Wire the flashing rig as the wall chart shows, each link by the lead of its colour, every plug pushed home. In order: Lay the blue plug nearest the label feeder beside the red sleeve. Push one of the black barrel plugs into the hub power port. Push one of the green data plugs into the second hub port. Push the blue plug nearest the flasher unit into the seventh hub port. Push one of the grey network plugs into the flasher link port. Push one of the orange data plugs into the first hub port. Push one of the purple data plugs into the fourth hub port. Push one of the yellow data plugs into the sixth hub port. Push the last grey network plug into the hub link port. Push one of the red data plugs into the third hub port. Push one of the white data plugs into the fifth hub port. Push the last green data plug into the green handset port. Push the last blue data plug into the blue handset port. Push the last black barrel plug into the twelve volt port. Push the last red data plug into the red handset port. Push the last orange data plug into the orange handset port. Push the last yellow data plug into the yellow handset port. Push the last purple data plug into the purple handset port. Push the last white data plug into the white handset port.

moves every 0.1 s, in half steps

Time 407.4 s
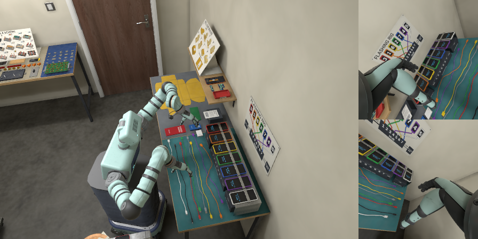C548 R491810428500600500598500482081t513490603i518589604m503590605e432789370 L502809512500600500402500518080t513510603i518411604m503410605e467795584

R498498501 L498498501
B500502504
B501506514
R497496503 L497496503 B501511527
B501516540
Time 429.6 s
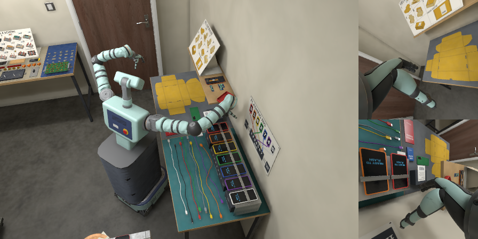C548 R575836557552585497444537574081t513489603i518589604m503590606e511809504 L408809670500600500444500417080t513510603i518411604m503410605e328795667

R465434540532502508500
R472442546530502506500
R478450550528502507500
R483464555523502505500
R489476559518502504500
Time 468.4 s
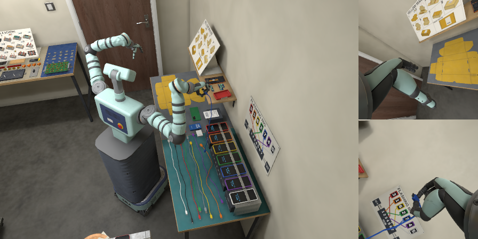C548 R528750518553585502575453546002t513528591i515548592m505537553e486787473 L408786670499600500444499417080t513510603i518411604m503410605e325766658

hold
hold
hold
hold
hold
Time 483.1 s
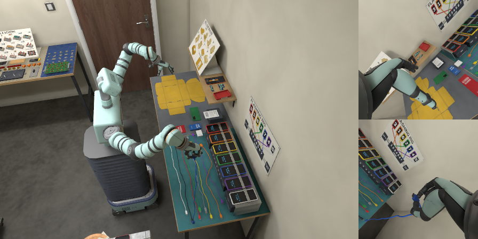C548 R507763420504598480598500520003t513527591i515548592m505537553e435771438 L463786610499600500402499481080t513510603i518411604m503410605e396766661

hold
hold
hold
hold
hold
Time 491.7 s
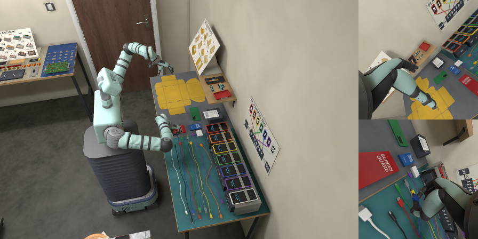C548 R480889555509596473595500533002t514528591i515548592m505537553e465827487 L463786611499600500402499481080t513510603i518411604m503410605e396766661

R492550531
R493544528500496500500
R494538524
R494532519502498499500
R495524517e492512520
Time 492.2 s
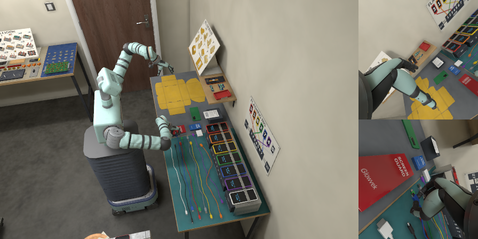C548 R479902563510596472594501535002t514528591i515548592m505537553e462835496 L463786611499600500402499481080t513510603i518411604m503410605e396766661

R495516510502498499500
R498510505
hold
hold
hold
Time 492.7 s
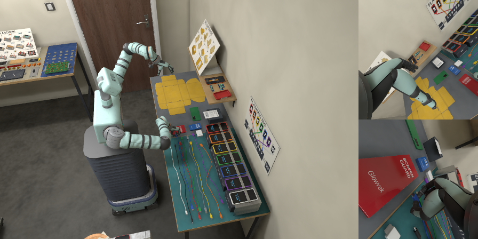C548 R479905565510596473593500536002t514528591i515548592m505537553e461836498 L463786611499600500402499481080t513510603i518411604m503410605e396766661

hold
hold
R498496494
hold
R499498496
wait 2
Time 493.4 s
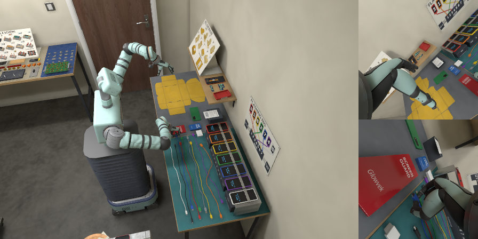C548 R479905564510596473593500536002t514528591i515548592m505537553e461836498 L463786611499600500402499481080t513510603i518411604m503410605e396766661

R497502499500502500500
R497510497500504500500
R495516498499508498500
R493518498499510498500
R494516496500508500500
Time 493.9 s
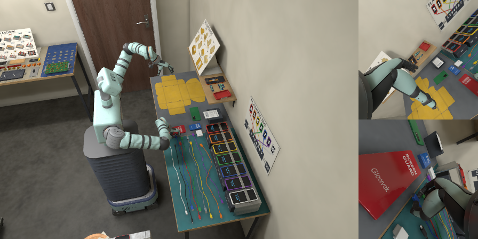C548 R478909564509596472595500530002t514528591i515548592m505537553e459839500 L463786611499600500402499481080t513510603i518411604m503410605e396766661

R495510498500506500500
R497504497
hold
hold
Rt501513493i503487491
Rt500505498i501495498
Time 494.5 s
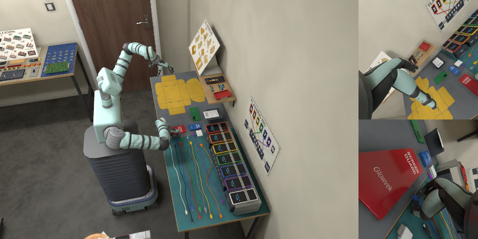C548 R477911564508595472596500528003t514528591i515548592m505537553e459841500 L463786611499600500402499481080t513510603i518411604m503410605e396766661

Rt500499500i500501500
Rt500498500
Rt500498500i499502500
Rt500498500i499503500
Rt500495500i499508500m500500501
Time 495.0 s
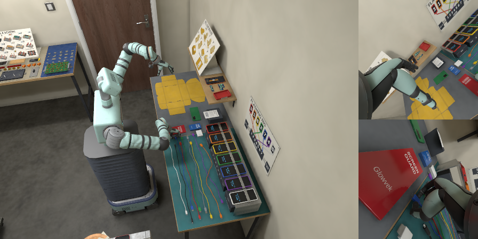C548 R477911564508595472596500528006t514525591i515550592m505537553e459841500 L463786611499600500402499481080t513510603i518411604m503410605e396766661

R497498499t500494500i499510500m500499505
Rt501497500i499510499m500499506
Rm500499506
R499494498i500502500m500500505
R499482498i500498500
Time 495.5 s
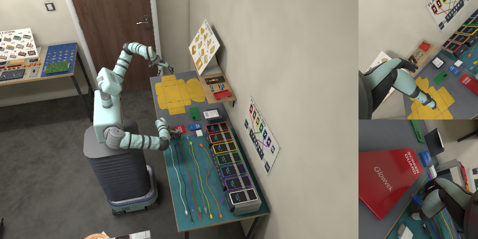C548 R477910564508595471596500528015t514521591i514561591m505536560e459841500 L463786611499600500402499481080t513510603i518411604m503410605e396766661

R499470498i500497500
R497464499i500497500
R497466499
R499478498e506484500
hold
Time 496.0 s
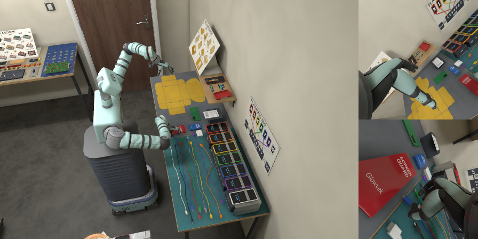C548 R478903564509596472596500528014t514521591i514558591m505536562e460837499 L463786611499600500402499481080t513510603i518411604m503410605e396766661

hold
R497498497
R497494497
R497480499
R497462499
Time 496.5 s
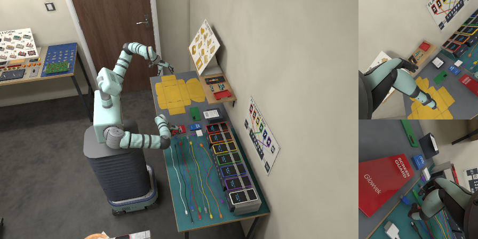C548 R477900564508596472596500528014t514521591i514558591m505536562e461836499 L463786611499600500402499481080t513510603i518411604m503410605e396766661

R499440498
R499424498
R499432496
R497452497
R499474498
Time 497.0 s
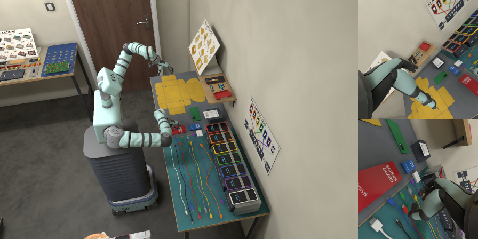C548 R477885564509596472596500528014t514521591i514558591m505536562e464827497 L463786611499600500402499481080t513510603i518411604m503410605e396766661

hold
hold
hold
B502496500
B507486500
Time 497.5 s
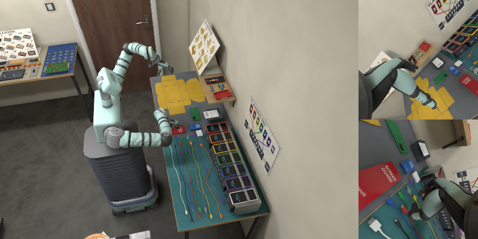C548 R478885563509595471596500528014t514521591i514558591m505536562e464827497 L464786611500600500402500481080t513510603i518411604m503410605e396766660

B513473499
B518461499
B521455499
B522454499
B519459499
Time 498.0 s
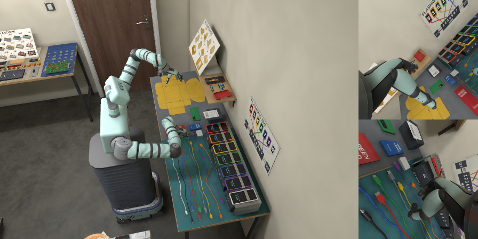C548 R494885541508596472596500528014t514521591i514558591m505536562e478827477 L481786587499600501402499481080t513510603i518411604m503410605e411766641

B514469500
B508482500
hold
hold
hold
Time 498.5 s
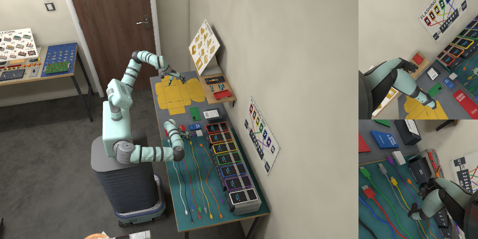C548 R497885537509595471596500528014t514521591i514558591m505536562e483827470 L482786584500600500402500481080t513510603i518411604m503410605e415766634

hold
hold
hold
hold
hold
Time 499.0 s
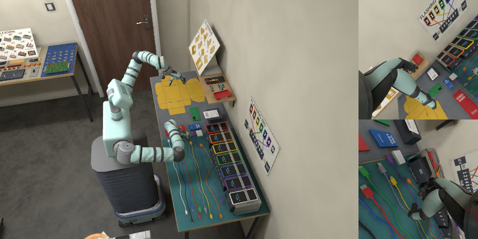C548 R498885536508596472596500528014t514521591i514558591m505536562e483827470 L484786583499600500402499481080t513510603i518411604m503410605e416766634

hold
hold
R499498485 L499502498502504499500
R500496470 L501510496503508497500
R502496453497502499500 L501518497504514494500
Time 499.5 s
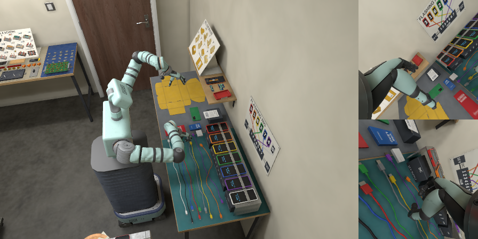C548 R497885533509595471596500528014t514521591i514558591m505536562e484827467 L484788584501600501401501485080t513510603i518411604m503410605e416767635

R502496435496502499500 L500526500508518493500
R503494418493502498500t500502499i501498499 L501536502509524490500
R504494403493502498500t500501499i500499500 L501544504511528490500
R504496399494502500500t500501499i500498499 L502544506513530489500
R504496397494502500500t500500501i500500501 L503544503511530490500
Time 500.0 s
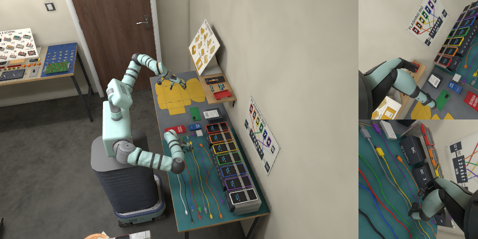C548 R499884508509594467596500526011t514522590i514556591m505536562e484824447 L485800586512599510401511511080t513510603i518411604m503410605e413776641

R505494396493502498500t500500501 L503546503511530490500
R506496398491502499500 L502546506510532488500
R504496399491502499500 L502546506510532488500
R502494399493502498500 L502546506511530490500
R504494399493502498500e459470426 L502546506511530490500
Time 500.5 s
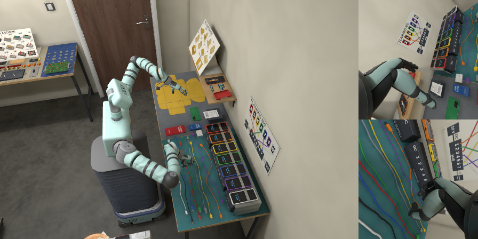C548 R500883480510591460597500525012t514522591i515557592m505536562e475818422 L487813588527595515411518542080t513510603i518411604m503410605e407784646

R504496399493504498500t500501499i500499499 L502546506510530488500
R505496401493504498500i500499500 L502544506510530488500
R504496399493502498500 L503544508511530490500
R504498399493502498500 L501544508511530490500
R505502401493502498500 L500542506510530488500
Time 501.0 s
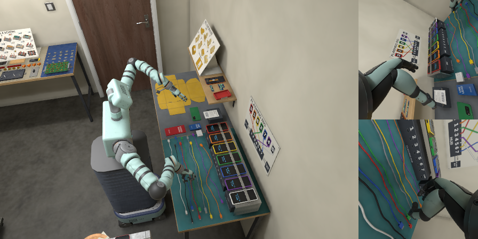C548 R502883451511588455597500523010t514523590i515556592m505536562e460809403 L488826589541590515429521568080t513510603i518411604m503410605e401790649

R504508403493502498500 L502540506510530488500
R503512401494502500500 L503542508513530489500
R505514401494502500500 L503542508513530489500
R505516401495502498500e459474481 L503540508511530490500
R504516403495502498500 L502534506509526490500
